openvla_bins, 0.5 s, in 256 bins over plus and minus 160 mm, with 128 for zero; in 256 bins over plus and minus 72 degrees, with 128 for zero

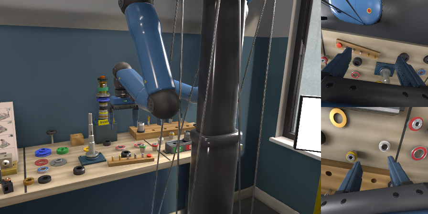R 18 86 1452, -1 97 23, -70 16 -69, 56. L -155 75 1064, -2 97 24, -89 9 -45, 94. Base. Camera 548, 2 -97 -24

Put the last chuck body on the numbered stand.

47 119 162 128 97 121 151 128 128 128 128 128 128 255 128 128 128
